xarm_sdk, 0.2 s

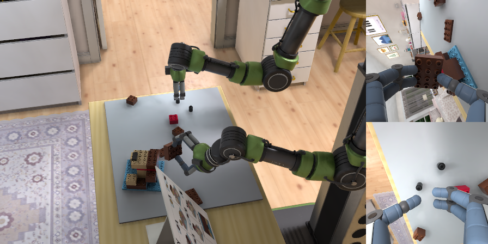R 499 -357 63, 0 1 -100, 6 100 1, 19, tips 0 -18 129, 12 17 131, -12 17 131. L 569 -13 126, 64 -70 -31, 2 42 -91, 33, tips 0 26 129, 12 -24 131, -12 -24 130. Base. Camera 733 989 1200, -14 -72 -68, -98 19 0
right.set_servo_cartesian([498.6, -357.3, 63.3, 179.5, 0.0, 176.3])
right.set_gripper_position(125)
right.move_thumb(0.0, -18.5, 129.4)
right.move_index(11.5, 17.1, 130.7)
right.move_middle(-11.5, 17.3, 130.8)
left.set_servo_cartesian([568.7, -13.3, 125.7, -108.7, 16.4, -143.2])
left.set_gripper_position(220)
left.move_thumb(0.0, 25.7, 129.5)
left.move_index(11.5, -24.0, 130.6)
left.move_middle(-11.5, -24.0, 130.4)
base.move(0.0, 0.0, 0.0)

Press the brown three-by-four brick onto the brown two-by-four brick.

right.set_servo_cartesian([488.3, -374.7, 44.4, 180.1, 0.0, 171.8])
right.set_gripper_position(124)
right.move_index(11.5, 17.2, 130.6)
right.move_middle(-11.5, 17.4, 130.7)
left.set_servo_cartesian([589.4, -15.7, 135.1, -124.9, 35.5, -174.3])
left.set_gripper_position(119)
left.move_thumb(0.0, 12.0, 122.2)
left.move_index(11.5, -13.7, 126.7)
left.move_middle(-11.5, -14.4, 126.4)
base.move(0.0, 0.2, 0.0)
